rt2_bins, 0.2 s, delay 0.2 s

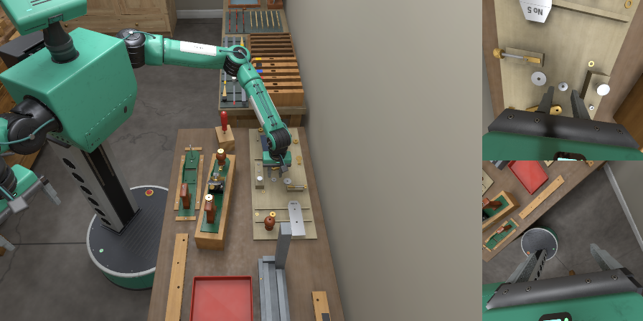R 376 -439 522, 0 0 -100, 0 -100 0, 110. L 674 263 52, 0 0 -100, -89 -46 1, 35. Base. Camera 931 -551 1116, -30 58 -76, 90 45 -1

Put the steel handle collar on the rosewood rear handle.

0 128 128 128 128 128 128 0 128 128 128 128 128 128 175 128 128 128
